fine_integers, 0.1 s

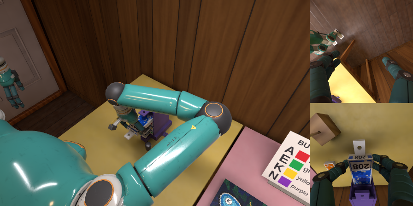R 390 -77 149, 22 -4 -97, 17 99 0, 50, tips 0 -35 145, 12 31 146, -12 31 146. L 281 459 170, 3 -4 -100, 68 73 -1, 102, tips 0 60 146, 12 -59 147, -12 -59 147. Base. Camera -24 -402 832, 61 34 -72, 48 -88 0
39044,-7709,14896,2505,29037,-326,4971,0,-3544,14482,1152,3132,14620,-1151,3144,14635,28112,45855,16965,11353,28863,-387,10221,0,6020,14554,1152,-5893,14658,-1151,-5929,14679,0,0,0

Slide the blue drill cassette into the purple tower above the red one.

41443,-8120,14796,2501,29016,-320,3510,0,-666,13606,1152,987,14031,-1152,997,14042,28116,45866,16963,11351,28863,-387,10249,0,5990,14545,1151,-5893,14649,-1152,-5944,14653,15,-5,0
